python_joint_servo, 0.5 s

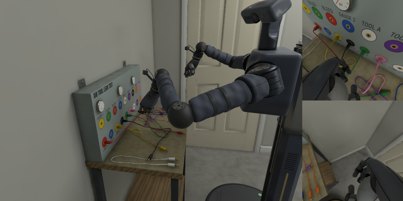R joints 55 70 -35 119 79 -96 91, 467 -298 1051, -8 51 -86, 70 -58 -41, 11, tips 17 28 106, 17 66 108, 6 43 74, -10 40 66, -22 39 60. L joints 69 38 -66 104 53 -96 133, 590 148 968, 21 -51 -83, -41 -82 40, 16, tips 17 -28 106, 16 -75 109, 7 -44 74, -10 -40 66, -21 -39 60. Torso joints 682. Base. Camera 173 987 1369, 40 -85 -35, -91 -41 -5
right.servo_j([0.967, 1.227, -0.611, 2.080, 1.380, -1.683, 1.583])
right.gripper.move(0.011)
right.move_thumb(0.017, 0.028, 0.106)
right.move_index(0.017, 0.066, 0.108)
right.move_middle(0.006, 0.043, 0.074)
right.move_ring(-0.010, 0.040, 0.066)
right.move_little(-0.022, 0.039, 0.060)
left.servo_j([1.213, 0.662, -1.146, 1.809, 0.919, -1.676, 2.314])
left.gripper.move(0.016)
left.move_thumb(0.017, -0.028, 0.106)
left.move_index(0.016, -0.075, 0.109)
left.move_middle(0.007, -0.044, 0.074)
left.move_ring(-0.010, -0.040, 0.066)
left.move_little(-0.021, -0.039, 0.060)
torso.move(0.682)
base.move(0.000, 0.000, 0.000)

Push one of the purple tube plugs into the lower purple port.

right.servo_j([0.965, 1.230, -0.609, 2.078, 1.382, -1.679, 1.579])
right.move_thumb(0.017, 0.029, 0.107)
right.move_index(0.017, 0.065, 0.108)
right.move_little(-0.021, 0.039, 0.060)
left.servo_j([1.297, 0.276, -1.372, 1.669, 0.714, -1.658, 2.198])
left.gripper.move(0.011)
left.move_index(0.018, -0.065, 0.108)
left.move_middle(0.006, -0.044, 0.074)
base.move(0.000, 0.000, -0.005)
